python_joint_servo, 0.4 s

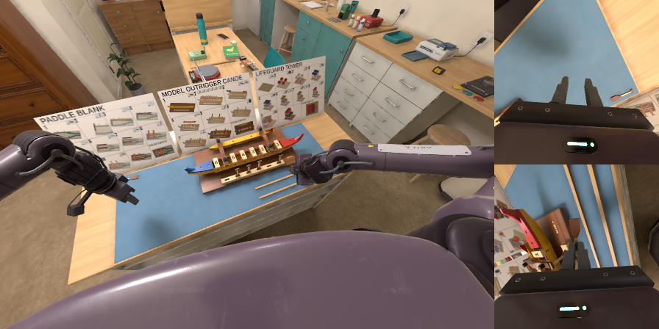R joints 82 76 -116 126 -38 -44 40, 433 -285 94, 52 -8 -85, -84 12 -52, 5. L joints 66 72 -76 107 -84 -10 93, 416 347 128, 0 0 -100, 51 86 0, 30. Torso joints 786. Base. Camera 124 -14 683, 53 -11 -84, -20 -98 0
right.servo_j([1.431, 1.319, -2.020, 2.202, -0.655, -0.776, 0.697])
right.gripper.move(0.005)
left.servo_j([1.155, 1.250, -1.325, 1.871, -1.460, -0.170, 1.628])
left.gripper.move(0.030)
torso.move(0.786)
base.move(0.000, 0.000, 0.000)

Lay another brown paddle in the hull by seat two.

right.servo_j([1.246, 1.361, -2.054, 2.240, 0.062, -0.818, 0.810])
right.gripper.move(0.000)
left.servo_j([1.155, 1.249, -1.326, 1.870, -1.460, -0.170, 1.628])
